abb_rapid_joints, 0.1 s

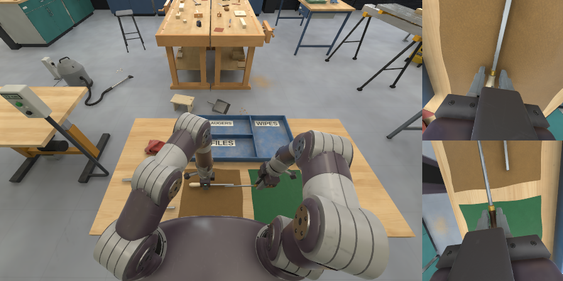R joints 18 0 83 72 20 38 -125, 331 -228 922, -11 26 -96, 99 1 -11, 19. L joints -27 62 12 102 1 5 -64, 379 27 818, 0 0 -100, -100 0 0, 34. Torso joints 799. Base. Head 0 52. Camera 18 -1 1668, 61 0 -79, 0 -100 0
T_ROB_R: MoveAbsJ [18.0,0.1,82.7,71.6,20.0,38.3,-125.1], vmax, fine, tool0;
T_ROB_R: g_MoveTo 19.0;
T_ROB_L: MoveAbsJ [-26.8,61.5,12.0,102.1,0.6,4.5,-63.9], vmax, fine, tool0;
T_ROB_L: g_MoveTo 34.0;
Set_torso [799.1];
Set_base [0.0,0.0,0.0];
Set_head [0.0,52.1];

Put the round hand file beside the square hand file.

T_ROB_R: MoveAbsJ [18.0,0.0,82.7,71.7,20.0,38.3,-125.1], vmax, fine, tool0;
T_ROB_R: g_MoveTo 0.3;
T_ROB_L: MoveAbsJ [-26.9,58.1,11.8,104.5,0.5,5.7,-63.6], vmax, fine, tool0;
Set_base [-0.2,0.2,0.0];
